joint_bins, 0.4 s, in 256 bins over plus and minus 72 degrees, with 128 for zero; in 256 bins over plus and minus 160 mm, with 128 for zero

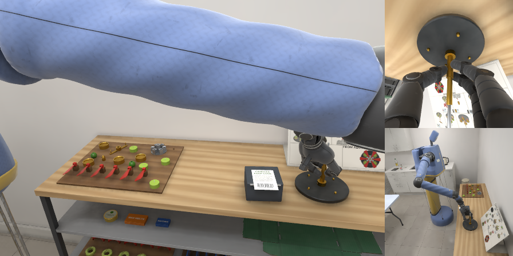R joints 55 70 -76 86 -38 -30 29, 839 -719 80, 52 -25 -82, 45 89 1, 4, tips 0 -14 176, 15 13 178, -15 13 178. Torso joints 902. Base. Camera -93 -703 638, 80 43 -41, 45 -89 -5

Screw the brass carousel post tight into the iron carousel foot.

131 109 138 113 82 100 199 0 128 127 128 128 128 128 128 127 127 128 128 128 128
